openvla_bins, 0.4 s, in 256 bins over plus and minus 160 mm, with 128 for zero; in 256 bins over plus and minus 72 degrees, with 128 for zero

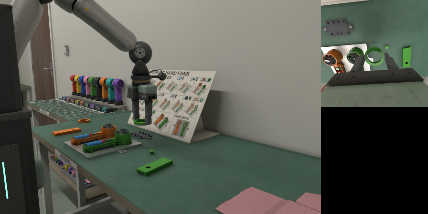R -63 43 871, 1 98 18, 65 12 -75, 59. Base. Camera 304, -1 -98 -18

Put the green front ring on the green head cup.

76 131 161 128 128 128 113 128 128 128
